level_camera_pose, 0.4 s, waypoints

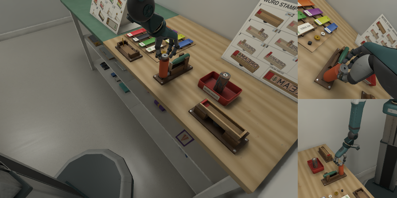R 63 371 530, -1 100 0, 84 0 55, 28, tips 17 25 125, 24 69 125, 2 66 125. Base. Camera 502, -1 78 63, 100 1 0
R516593383499600500584500555028t500500500i500500500m500500500 B500500500

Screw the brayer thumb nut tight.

R516593383499600500584500555007t494517497i503485498m508495498
